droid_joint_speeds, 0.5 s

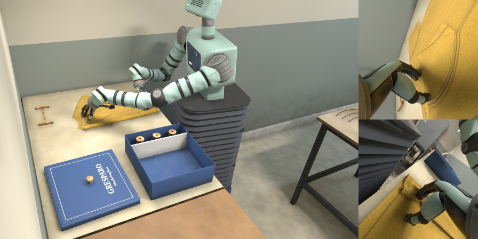R joints 20 21 -23 117 97 -112 -12, 341 -66 15, -1 6 -100, -12 99 6, 49, tips 13 7 104, 18 69 105, 3 68 105. L joints 70 12 -47 42 79 -52 -40, 660 -12 15, 36 10 -93, -24 97 2, 46, tips 13 -10 104, 17 -70 105, 3 -68 105. Torso joints 239. Base. Camera 700 1380 923, -31 -78 -55, -94 32 8

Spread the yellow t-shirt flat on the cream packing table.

[0.02, -0.01, -0.03, 0.00, -0.03, 0.00, 0.03, 0.15, 0.000, -0.012, 0.000, 0.000, 0.008, 0.000, 0.000, 0.017, 0.001, -0.02, 0.03, 0.00, 0.05, 0.00, -0.01, 0.02, 0.25, 0.000, 0.013, 0.000, 0.000, -0.010, -0.002, 0.000, -0.006, 0.000, 0.000, 0.000, 0.000, 0.000]
